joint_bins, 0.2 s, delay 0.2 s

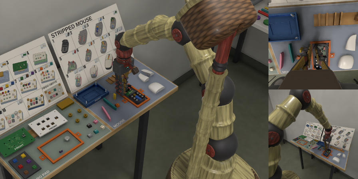R joints -4 17 23 91 -1 48 -5, 611 40 33, 0 -1 -100, 16 -99 1, 15. Torso joints 46. Base. Camera -556 874 1327, 59 -46 -67, -57 -82 6

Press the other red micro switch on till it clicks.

128 128 128 128 128 128 128 30 128 128 128 128
